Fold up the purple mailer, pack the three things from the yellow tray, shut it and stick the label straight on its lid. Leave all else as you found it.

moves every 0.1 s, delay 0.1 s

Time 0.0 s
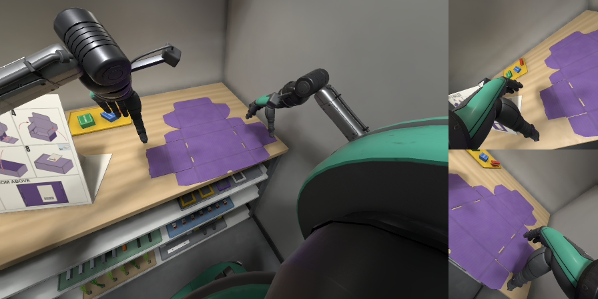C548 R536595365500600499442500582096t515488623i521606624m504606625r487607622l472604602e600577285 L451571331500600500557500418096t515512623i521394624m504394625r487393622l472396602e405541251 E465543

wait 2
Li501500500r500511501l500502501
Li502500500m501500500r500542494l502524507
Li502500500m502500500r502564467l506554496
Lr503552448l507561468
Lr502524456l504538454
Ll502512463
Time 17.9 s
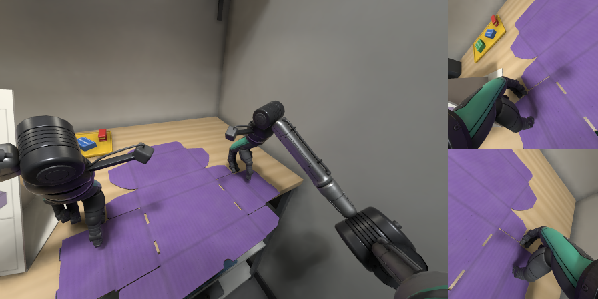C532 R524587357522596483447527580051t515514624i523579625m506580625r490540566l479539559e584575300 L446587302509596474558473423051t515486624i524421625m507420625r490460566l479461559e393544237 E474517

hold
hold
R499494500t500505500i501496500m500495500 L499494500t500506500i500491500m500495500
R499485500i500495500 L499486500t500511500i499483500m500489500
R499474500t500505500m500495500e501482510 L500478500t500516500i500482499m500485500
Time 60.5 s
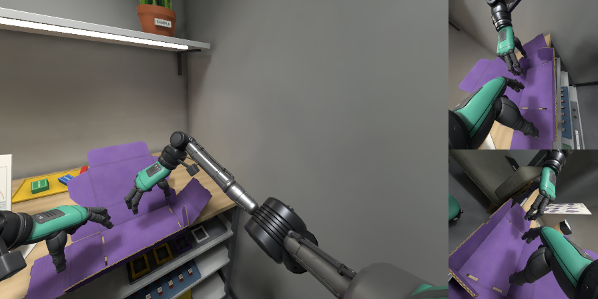C525 R448600353488598512422498438083t515498625i524596625m506596625r490540566l478539559e530572312 L424599317503598518468519407093t515507625i524399625m507399625r490459566l479461560e384569211 E474517

R494530495502501502500 L502500479505472490500
R497528498502501502500 L497504490507472492500
R499526499501500501500 L494511496509473494500
R501523500 L493517501510473495500
R500519500 L494523503511474495500
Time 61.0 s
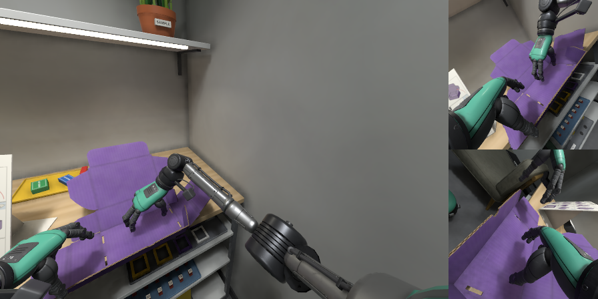C525 R445615351485598515421498438083t515498625i524596625m506596625r490540566l478539559e531580308 L424601309504594534521533408093t515507625i524399626m507399625r490459566l479461560e384570196 E474517

R500516500 L495523505510478496500
R500512500 L496519506507483497500
R501509500 L498512505504489499500
R501511500 L499506502
hold
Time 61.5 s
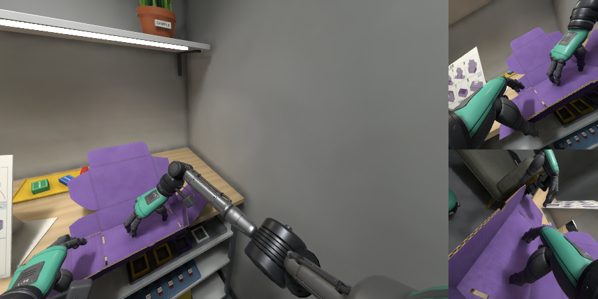C525 R445620351485598515422497438084t514497624i523596625m506596625r490540566l478539559e530582308 L421610312497588547550542424093t515507625i524399626m507399625r490459566l479461560e391584197 E474517

hold
Rt502501500
hold
L499501502
Ri502500500 L498502503
hold
Rt503502501
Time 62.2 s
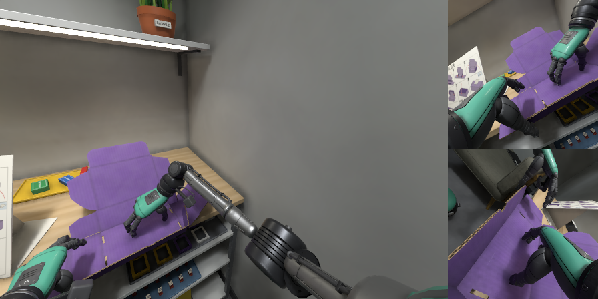C525 R445620351485598515422497438084t514497624i523596625m506596625r490540566l478539559e530582308 L421611312496588547550542424093t515507625i524399626m507399625r490459566l479461560e391585197 E474517

Ri502501501 L499500502
hold
L499500502499499499500
Rt503502500 L496500504499497498500
L492499507498494496500
L485495512497491494500e500502515
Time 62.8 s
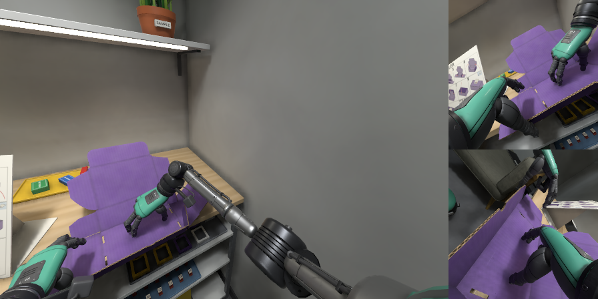C525 R445620351484598515422497438083t515497624i524596626m506596625r490540566l478539559e530582308 L420611313497589546552541425093t515507625i524399626m507399625r490459566l479461560e391585198 E474517

L481491516497489494500e501501520
Ri502501499 L485489521498492496500
L494489524
Rt503503501 L502491526496500501500t500499500
Rt503503501 L509494528493501502500
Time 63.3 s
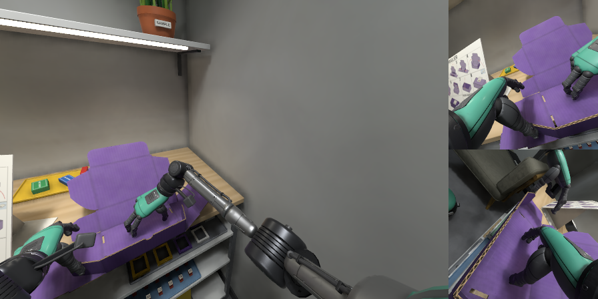C525 R445620351484598515421497438084t515497624i524596625m506596625r490540566l478539559e530582308 L414606321498591542565533431094t514509624i524399626m507399625r490459566l479461560e393587208 E474517

L515497527491501502500t502498500
L518500522490501503500
L516502516491501503500t504498501
Rt503503501 L510503509494500501500
L496503496500500498500t504499501
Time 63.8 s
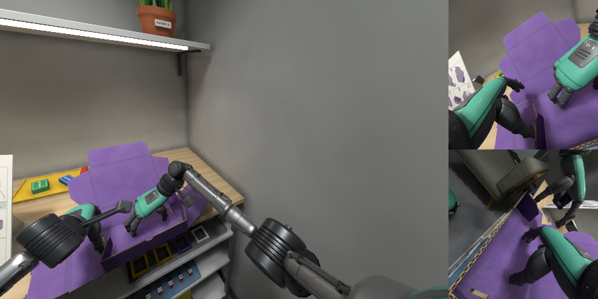C525 R445620351485598516421498438084t515497624i524596625m506596625r490540566l478539559e530582308 L421605333494596527562525425093t513507624i524399626m507399625r490459566l479461560e400588228 E474517

Rt503503501 L483502485504500495500e485498474
Rt503503501 L471504479503501495500e479493463
L463507478501502496500
L455514479498504498500t499501500
L452520483495505499500
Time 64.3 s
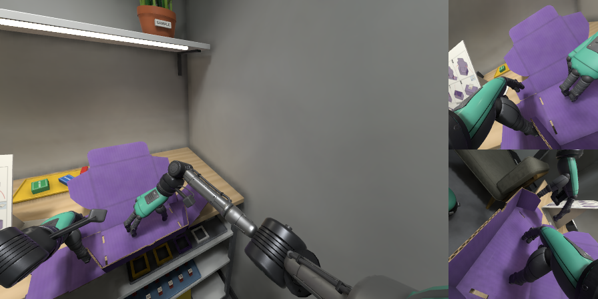C525 R445620351485598516421498438084t515497625i524596625m506596625r490540566l478539559e530582308 L411607325501596529562522425092t517506625i524399626m507399625r490459566l479461560e393585215 E474517

Ri501500501 L461518497494504499500t498501500
Rt503503500 L475515513496501499500
L484512526497499499500
Rt502501500m500499500 L488510530497498499500
Rt501505501i500497500m500497500r500500499 L493506520
